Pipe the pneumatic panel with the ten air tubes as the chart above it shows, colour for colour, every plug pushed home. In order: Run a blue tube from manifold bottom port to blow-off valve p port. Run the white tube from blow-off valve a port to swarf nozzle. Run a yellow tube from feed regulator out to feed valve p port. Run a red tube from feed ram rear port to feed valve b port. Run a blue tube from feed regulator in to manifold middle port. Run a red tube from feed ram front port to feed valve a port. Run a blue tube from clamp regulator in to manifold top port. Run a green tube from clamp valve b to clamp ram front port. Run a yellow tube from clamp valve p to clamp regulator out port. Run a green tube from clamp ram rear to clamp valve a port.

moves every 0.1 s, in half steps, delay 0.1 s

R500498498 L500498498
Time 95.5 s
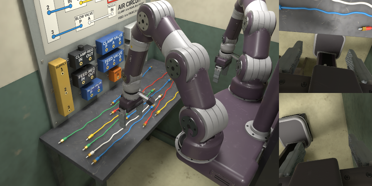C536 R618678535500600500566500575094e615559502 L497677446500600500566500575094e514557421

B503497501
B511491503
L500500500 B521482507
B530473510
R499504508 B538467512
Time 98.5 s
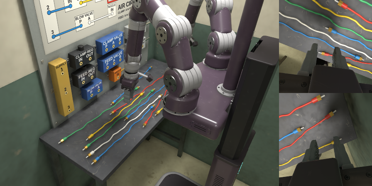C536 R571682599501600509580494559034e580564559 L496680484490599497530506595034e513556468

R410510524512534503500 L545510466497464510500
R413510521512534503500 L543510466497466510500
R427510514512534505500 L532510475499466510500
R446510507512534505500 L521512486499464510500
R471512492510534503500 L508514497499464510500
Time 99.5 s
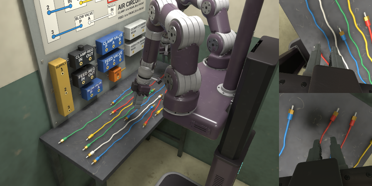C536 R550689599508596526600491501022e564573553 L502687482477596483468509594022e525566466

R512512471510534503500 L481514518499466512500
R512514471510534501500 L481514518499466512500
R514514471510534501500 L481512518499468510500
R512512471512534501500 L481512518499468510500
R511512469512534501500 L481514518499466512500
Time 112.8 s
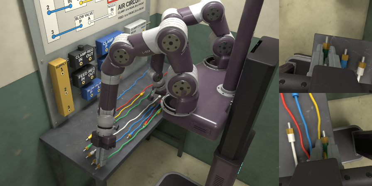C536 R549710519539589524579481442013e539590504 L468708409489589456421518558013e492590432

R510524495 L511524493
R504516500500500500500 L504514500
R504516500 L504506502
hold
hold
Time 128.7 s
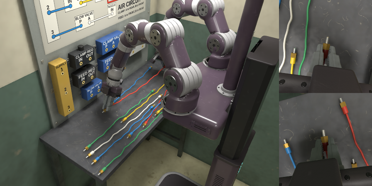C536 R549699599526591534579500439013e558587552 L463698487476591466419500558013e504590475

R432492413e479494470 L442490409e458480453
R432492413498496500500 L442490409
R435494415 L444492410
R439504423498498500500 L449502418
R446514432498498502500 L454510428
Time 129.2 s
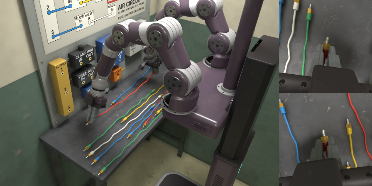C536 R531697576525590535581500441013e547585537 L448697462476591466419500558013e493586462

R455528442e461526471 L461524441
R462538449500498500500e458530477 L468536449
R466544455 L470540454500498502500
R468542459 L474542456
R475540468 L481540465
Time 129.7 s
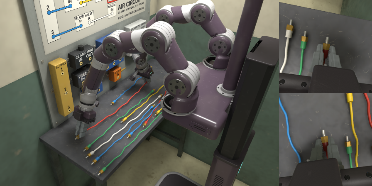C536 R520706562525590535581500442013e536592528 L437705447476591465418500557013e485593452

R484536477498498502500 L488536477
R493528489 L495526490
R500518496 L500516500
L502506502
hold
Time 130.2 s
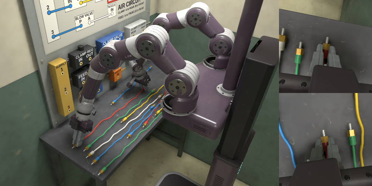C536 R516714558524591535582500443013e533600526 L435713443476591465418500557013e482601449

hold
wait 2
L504498502
L504498504
hold
hold
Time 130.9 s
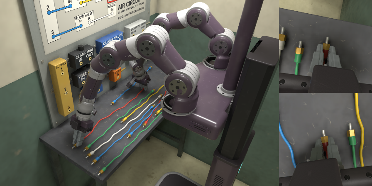C536 R516714558524591535582500443013e533600526 L435713443475591465418500557013e482601450

hold
hold
R502502500500500500510 L502498500500500500510
R502502500500500500509 L502498500500500500509
hold
hold
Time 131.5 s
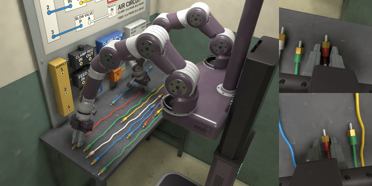C536 R516714558524591535582500443023e533600525 L435713443476591465418500557022e482601450

R504496500 L502494500
R504488500 L502484500
R504472504 L504470502
R504456506 L506456505
R502452518 L512452519
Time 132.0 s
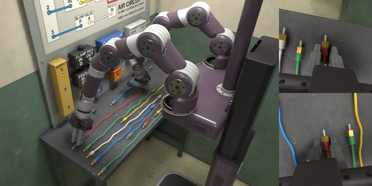C536 R516711558524591535582500443022e533597525 L435710444475591466418500557022e483598450

R501458536500500502500 L519458539
R503470556502498502500 L529470562500498502500
R500482576502496502500 L537482583502496504500
R499490586502496504500 L544490595502496504500
R499492588504496504500 L546494598502496504500
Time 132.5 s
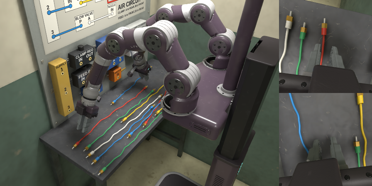C536 R516702570522591536583502444022e537591532 L441701457474590466417498556022e489591457

R501492588504496504500 L547496600502496502500
R505494586504496504500 L546496598504496502500
R511498581504496506500 L546498598504496504500
R518500575 L548502598502496504500
R524502572502496504500 L547504600502496502500
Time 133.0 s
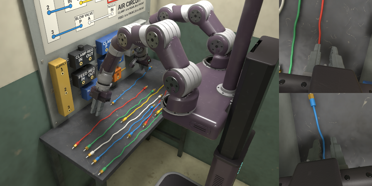C536 R517701594518591538585506447022e541594544 L453700484472590467416494553022e498593472

R526504570504494506500 L544506599504496502500
R526506570 L544510597504496504500
R524508566498500500500 L542512593e526534552
R519510563496500500500 L535512583502498502500e521526552
R517510559496500500500e506512524 L528514574502498502500e518524543
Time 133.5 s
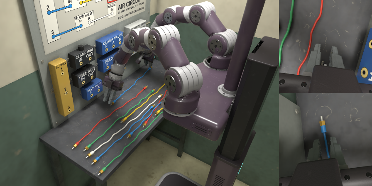C536 R524703611512589544587512451022e548599553 L465701509471590467414490550022e506602486

R514508549e509518531 L521514558502498502500e513516537
R509506535492504495500 L514510541e506508528
R504502524 L508506521502500500500e505504516
L501504508e500500504
Le502500502
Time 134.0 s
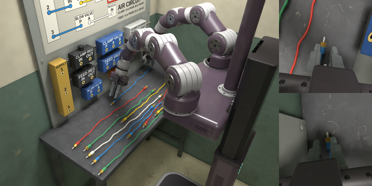C536 R528705620506588546588517455022e552602557 L471703523470590468413489548022e509606495

hold
hold
hold
hold
L496502500
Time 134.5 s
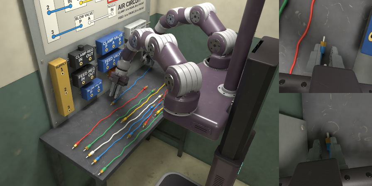C536 R527705620506589546588517455022e552602557 L471704523470590468413488549022e509606495

L496502500
hold
hold
R496508502487510489500 L498514498
R494518497485514485500 L500526496
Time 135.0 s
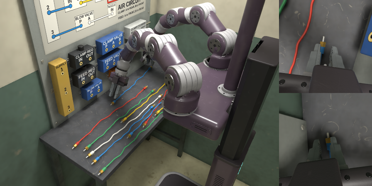C536 R527705620506589546588517455022e552602557 L471704523470590468413488549022e509606495

R497532492485514483500 L500534496
R501530488489508489500 L500532496
R503520490 L503522494
R504498496500500500500 L502486496
L502476498
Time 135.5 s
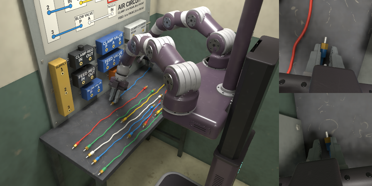C536 R526709620514591540585509449022e549607559 L470712522470590468413489548022e509612495

hold
hold
hold
R501496494507500507500 L502498496
R501496492511498515500 L501500494500498500500
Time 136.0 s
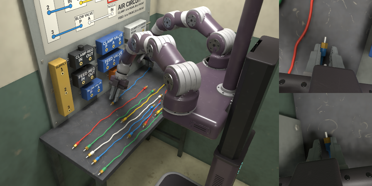C536 R527709620514590540585510449022e549607559 L471709522470590468413489549022e509609495

R503502492513498517500 L503504494
R503510492511498515500 L504510496
R501514494505498510500 L502514496502500502500
R500516496 L500516496
L500510498500500500500
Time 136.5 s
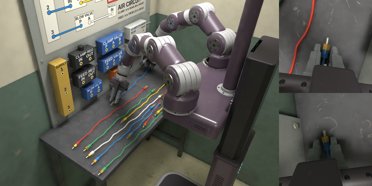C536 R527712619502588548584524452022e553607555 L471712522470590468413488548022e509611495

R500500498
R500500498 L502500498
R500500498500500500478 L502500498502500500478
hold
L500500498500500500500
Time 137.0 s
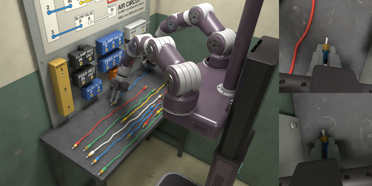C536 R527713619502588547584524452013e553608556 L471713522470590468413488548013e509612495

hold
hold
hold
R506492496 L502492496
R511484489 L506484496
R521468482502498502500 L511470493500502500500
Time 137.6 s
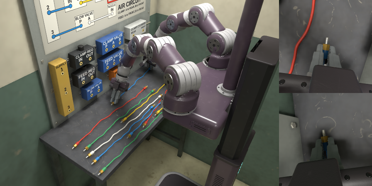C536 R528712618502588547584524452012e554607555 L471712522470590468413488548013e509610495

R528456476502496502500 L515458489500504500500
R531444467500490502500 L517444491500512500500
R531438461498482502500 L519436492500520500500
R522436454496476502500 L517434489502526500500
R509440445494472504500 L511438483502532500500
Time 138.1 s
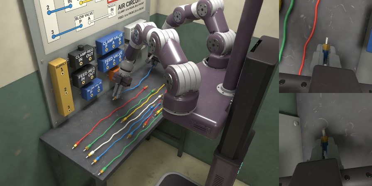C536 R535699611494588548588527461012e563591547 L476699520466590473419487558013e513592493

R492448434490468505500 L495448468500534500500
R478458426486468505500 L482458455500532498500
R465466419485468507500 L473466444500532498500
R457472413483466507500 L469470436500530500500
R456472411483466507500 L468470434502530500500
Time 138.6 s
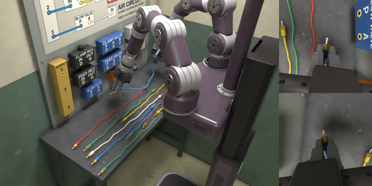C536 R530687592477591535594529485012e565574542 L472687510460591486441487580013e512575482

R456472409483466507500 L470470434502532500500
R456472409483466507500 L470472434500532500500
R456472409485466507500e477464490 L468474434500530500500
R454476412487468507500e481476484 L467476439502530500500
R451482414489468507500e476484482 L465480441502532502500
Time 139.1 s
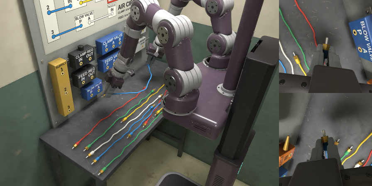C536 R518680569464592513593535510012e559563538 L464680492458591500467485593013e508565465

R443490421493468509500e476500476 L459486447500534502500e493494462
R435498425499470510500 L454492454500534500500
R430504430503472512500 L448496458502534500500
R428506432505472514500 L446500460502534500500
R428508432507472515500 L449502462502534500500
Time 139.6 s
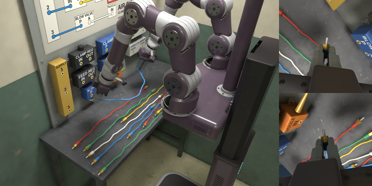C536 R503679551456590501586541531012e554565531 L453677480460590513496484599013e504565452

R426506434507474515500 L449500462502536500500
R426506434507474513500 L449500462502536502500
R428508434507474513500 L449500462502534502500
R428508434507474513500 L447500462502534502500
R430508434507474513500 L449500462502534500500
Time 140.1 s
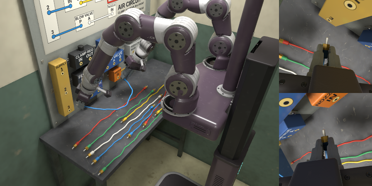C536 R481682531446584494568548556012e546575520 L436678469467590529532482593013e494571438

R434506437507474513500 L453500464502532500500
R441504445505478512500 L459500467500528502500
R456502460505484510500 L470498476500520502500
R474500474503488508500 L483498487500514502500
R489498487 L496496494
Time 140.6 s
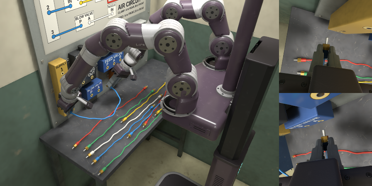C536 R466684518440579488553550569012e541581515 L425679461476590537554481582013e486575432

hold
hold
hold
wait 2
R504498502
R506500503 L506496501
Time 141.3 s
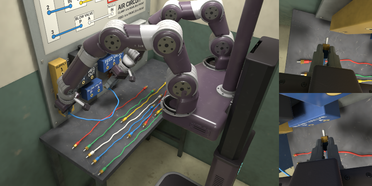C536 R465684516439578487550550571012e540582514 L424679460476590537556481581013e485576432

hold
hold
hold
R495502490 L509506507
R486506479 L514514519
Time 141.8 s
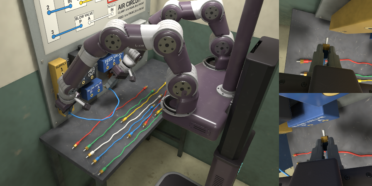C536 R465684516439578487550550571012e540583514 L425679460476590537556481581013e486576432

R479512468 L520526528
R473516460500498498500 L525534536
R470518454498498498500 L527536540502500502500
R470518456 L527534538
R471514466 L519528535
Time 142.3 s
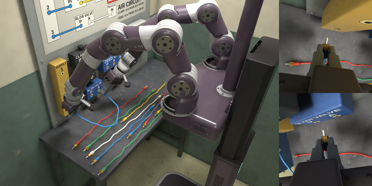C536 R458688507441579486550550571012e535587510 L430686468476589538556481581013e486580437

R474510480 L511522529
R482506496 L500514520
R490502505 L495504512
R496498504 L496498504
R500496502500500500500
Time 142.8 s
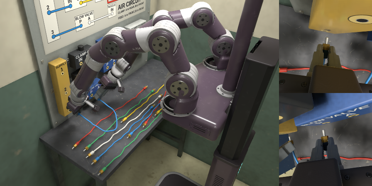C536 R452692503441579486550550571012e530591507 L431692475476589538556481581013e486585441

L504498500
hold
R504500500
hold
hold
